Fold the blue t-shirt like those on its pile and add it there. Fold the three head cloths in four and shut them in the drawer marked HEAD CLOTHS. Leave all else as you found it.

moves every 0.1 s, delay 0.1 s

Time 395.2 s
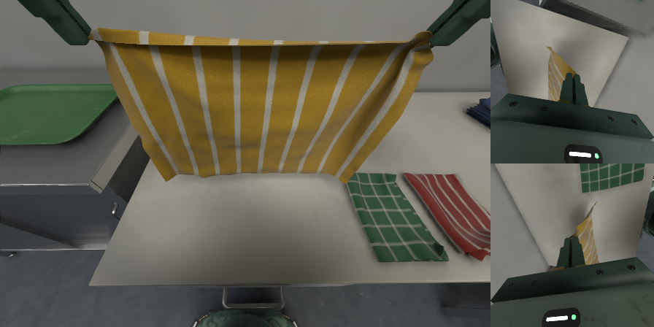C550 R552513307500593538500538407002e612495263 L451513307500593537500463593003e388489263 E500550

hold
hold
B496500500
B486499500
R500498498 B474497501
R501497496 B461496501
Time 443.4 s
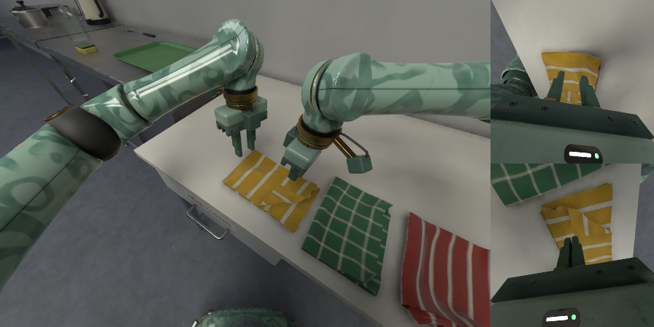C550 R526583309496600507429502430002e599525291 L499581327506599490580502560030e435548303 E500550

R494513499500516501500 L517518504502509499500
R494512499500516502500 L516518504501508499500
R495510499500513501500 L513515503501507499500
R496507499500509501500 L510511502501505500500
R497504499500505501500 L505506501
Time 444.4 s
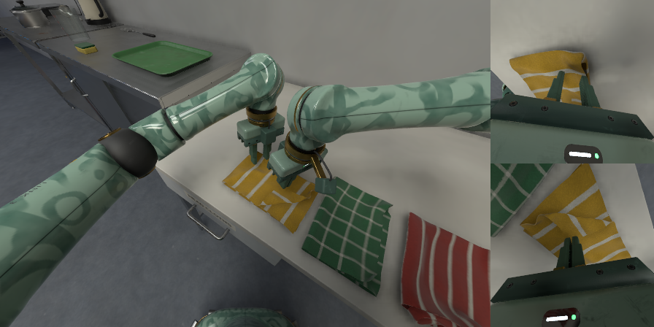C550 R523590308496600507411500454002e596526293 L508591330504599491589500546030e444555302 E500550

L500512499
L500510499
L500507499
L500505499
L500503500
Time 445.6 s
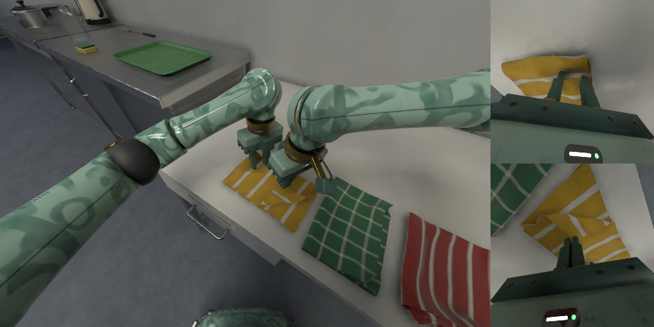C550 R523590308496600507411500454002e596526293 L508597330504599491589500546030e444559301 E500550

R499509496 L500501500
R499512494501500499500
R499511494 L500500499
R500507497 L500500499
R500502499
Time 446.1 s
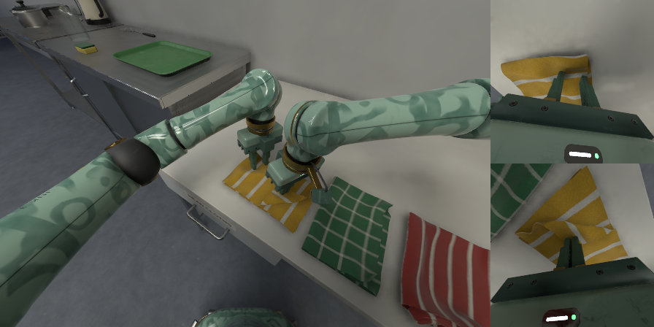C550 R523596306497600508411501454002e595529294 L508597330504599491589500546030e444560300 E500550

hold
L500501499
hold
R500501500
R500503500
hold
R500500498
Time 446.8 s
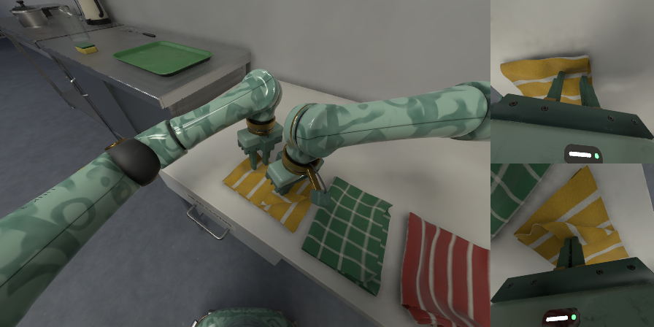C550 R523596306497600508411501454002e595530294 L508597330504599491589500546030e444560300 E500550

R500500496
R501500493
R502500490
R502500488
R502500486
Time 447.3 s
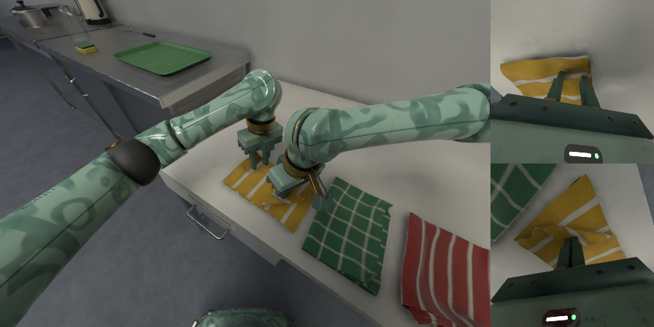C550 R523597303496600508411501454002e596529293 L508597330504599491589500546030e444560300 E500550

R502500486
R502500486
R502500485
R503500485
R503500485
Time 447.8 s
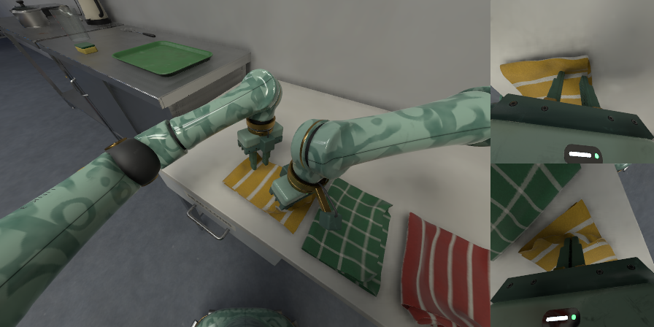C550 R524597296496600509411501454002e597528293 L508597330504599491589500546030e444560300 E500550

R502500485
R502500485
R502500486
R502500487
R501500492
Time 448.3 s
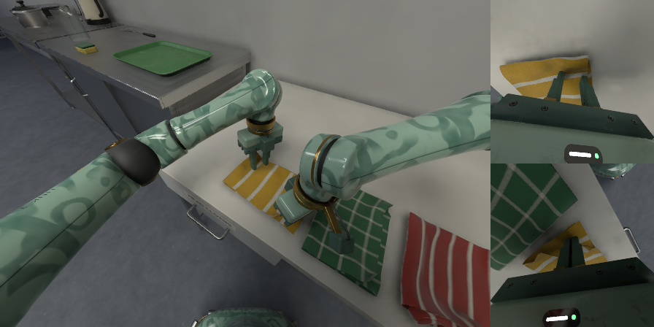C550 R525597288496600508411501454002e597527292 L508597330504599491589500546030e444560300 E500550

R500499497
hold
hold
R500493500500500500524
R500486500
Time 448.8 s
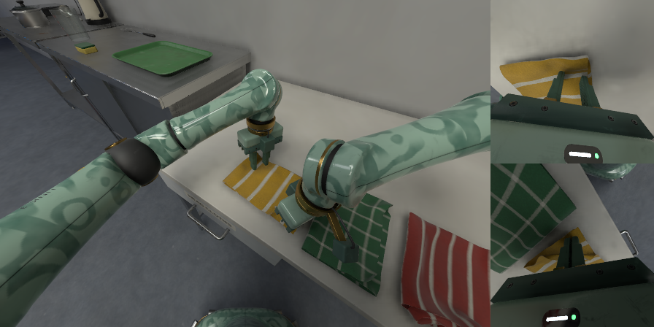C550 R525596287496600508411501454004e597526292 L508597330504599491589500546030e444560300 E500550

R501478501
R500474504499501500500
R499477512
R497483522
R496489527
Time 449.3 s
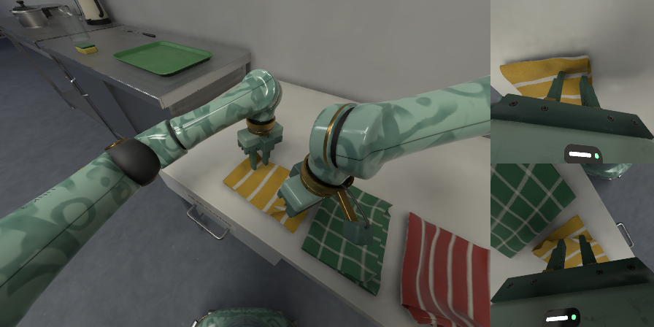C550 R525585292496600507411500455026e598519290 L508597330504599491589500546030e444560300 E500550

R496493528
R496496524
R497499517
R498500509
hold
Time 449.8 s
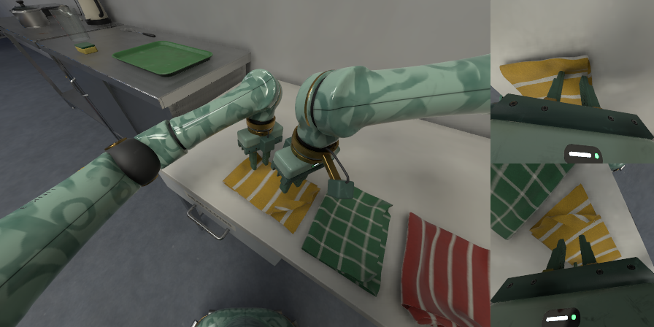C550 R524583303497600507411500455026e596519291 L508597330504599491589500546030e444560300 E500550

hold
hold
R498503497500500501493
R496507495
R494512494500499500493
R493516494501499500500
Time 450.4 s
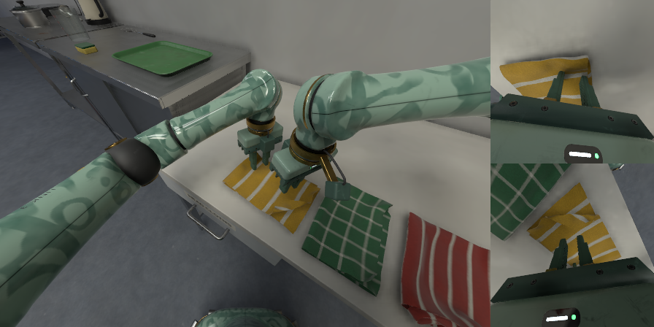C550 R522585302496600507411500454012e595521292 L508597330504599491589500546030e444560300 E500550

R494519494501500500496
R497520494
R499516496500500501500
R500511498
R500506499
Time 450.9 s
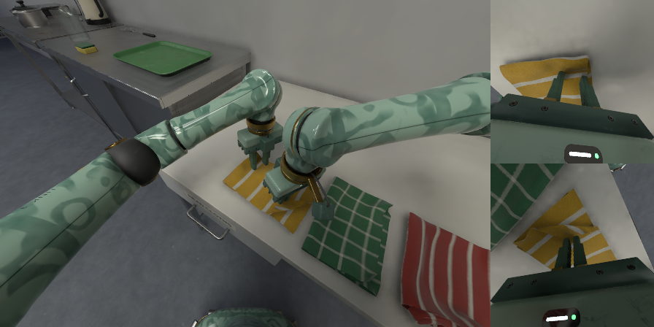C550 R520595299495600508411499454006e594527294 L508597330504599491589500546030e444560300 E500550

hold
R500500499500500500503
R500499500500500500503
R500499500500500500497
hold
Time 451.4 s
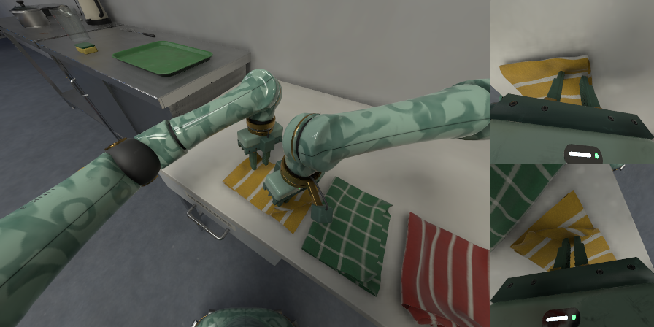C550 R520596299495600508411499454002e594527294 L508597330504599491589500546030e444560300 E500550

hold
R500501499
R500503499
R500503500
R500502500
hold
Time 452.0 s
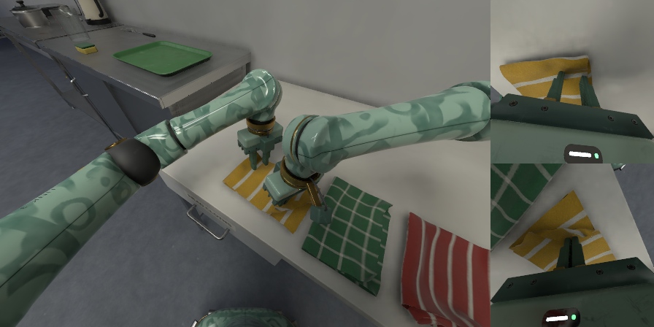C550 R520597299495600508411499454002e594528294 L508597330504599491589500546030e444560300 E500550

hold
R501500498
R501501496
R502501493
R503500491
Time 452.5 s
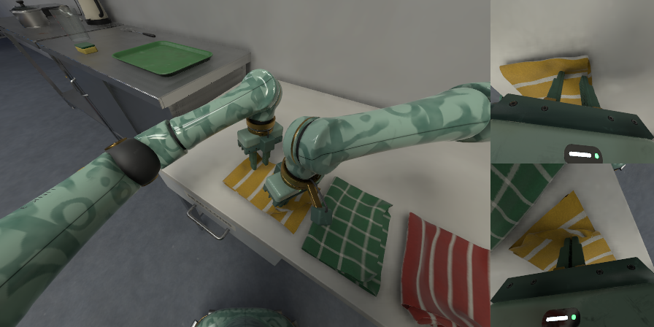C550 R521597298495600508411499454002e594528294 L508597330504599491589500546030e444560300 E500550

R503501489
R503501488
R503501488
R504501488
R504501487
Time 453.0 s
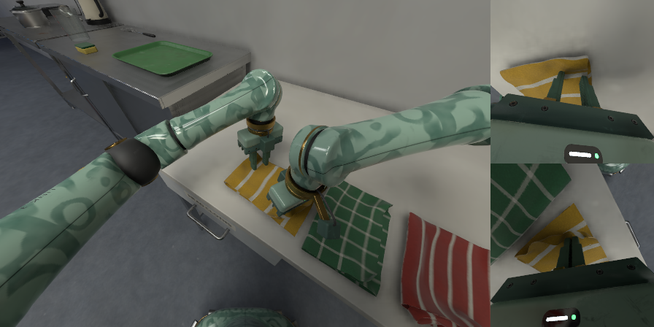C550 R522597293495600508411499454002e596527293 L508597330504599491589500546030e444560300 E500550

R504502487
R503502487
R504502486
R504502486
R504502487
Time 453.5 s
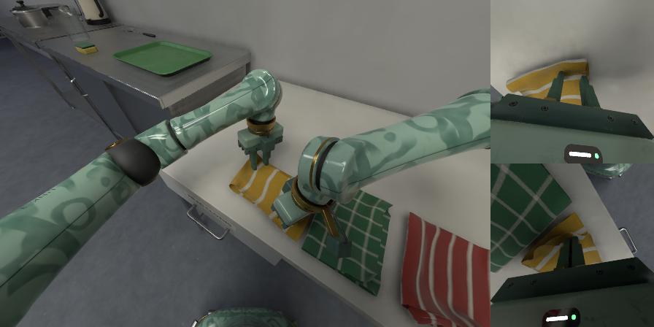C550 R524597287495599509411499454002e596527293 L508597329505599490589500546030e444560301 E500550

R503502487
R502502489499500499500
R501502493
hold
hold
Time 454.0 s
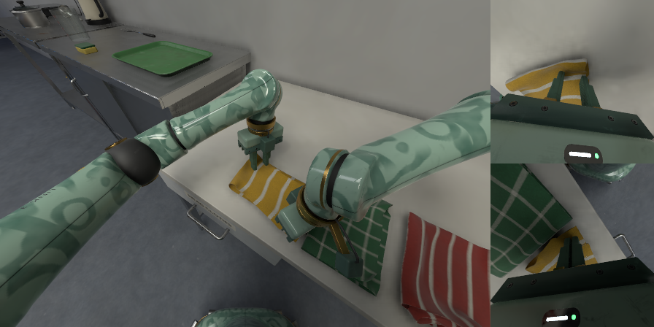C550 R525597283496600508411500454002e596526293 L508597329505599490589500546030e444560301 E500550

R501495498497500499500 L499493502
R502489499495499498500 L498486503501500499500
R504481507495496498500 L495479502502498499500
R506477514496492498500 L492476501502495498500
R510478520498489498500 L487478501502493498500
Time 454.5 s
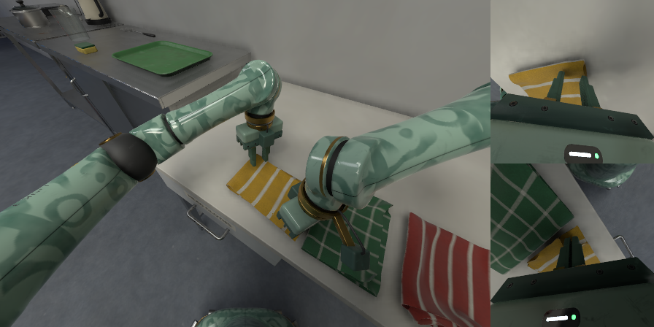C550 R526591284498600502413499450002e598521290 L507591330506600493588499548030e441555302 E500550

R513481524500488498500 L482483502502493498500
R515483526501488499500 L479485501502492499500
R517483525501487499500 L477484501502491499500
R519483523502486499500 L476483500503491500500
R521483522502485499500 L474483499504490501500
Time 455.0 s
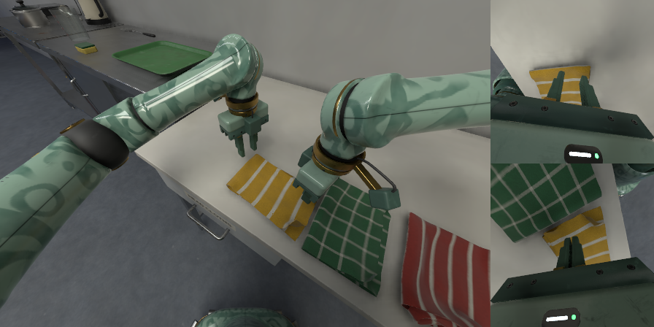C550 R534582297500600502427501431002e606520284 L496582331510600498579493561030e428549303 E500550

R523484520503485498500 L473484498504490502500
R524485518503485498500 L473485497504490502500e475489496
R526485516503486499500 L472485496504490501500
R527486515502486499500 L471485495504491501500
R528487514502486498500 L470486494504491502500
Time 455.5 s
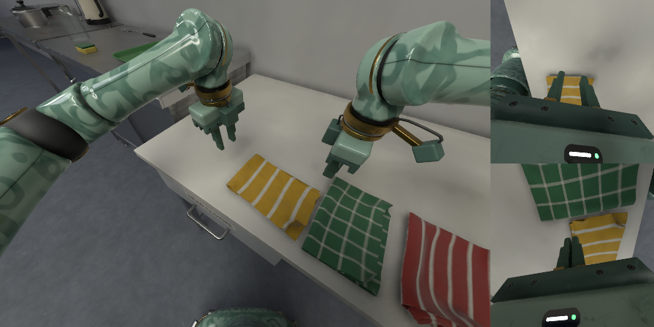C550 R547573307500600507449506414002e615521276 L482573330507599508567489574030e413542300 E500550

R528489512502487498500 L470488495503491502500
R524491509502490499500 L475490495502493501500
R518493506502493499500 L482492496502495501500
R509496503 L490496498501497501500
hold
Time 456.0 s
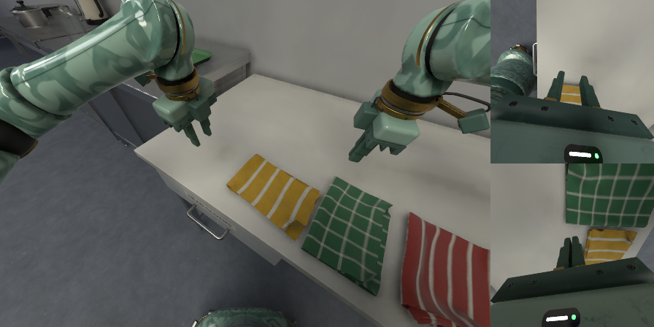C550 R560569313501600510466510406002e620523270 L469568327504599514557486581030e403537296 E500550

R500500500500500500500
hold
hold
B499499499
B493497493
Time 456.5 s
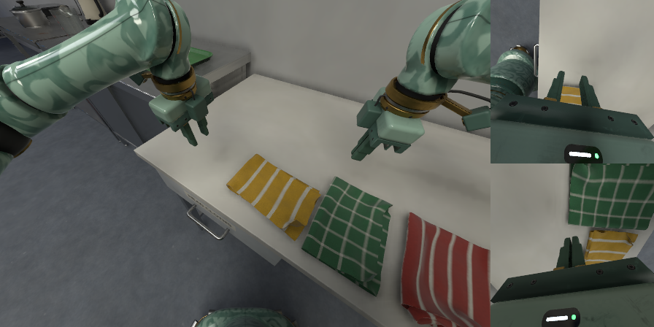C550 R560569313501600510466510406002e621523270 L469568327503599514557486581030e403537296 E500550

B482494481
B470490468
B458486456
B449484447
B444482441
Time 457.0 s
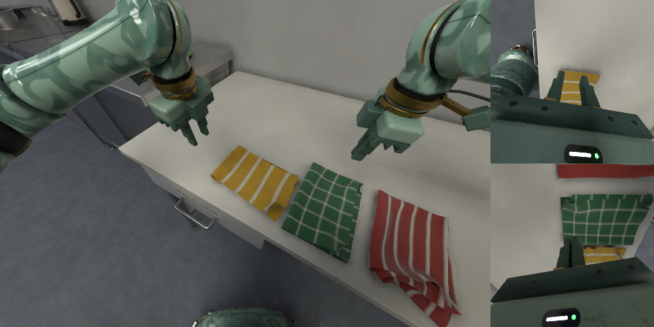C550 R560569313501600510466509406002e623523264 L469568327504599514557487581030e406537295 E500550

B441482438
B441482438
B445483442
B452484450
B461487460
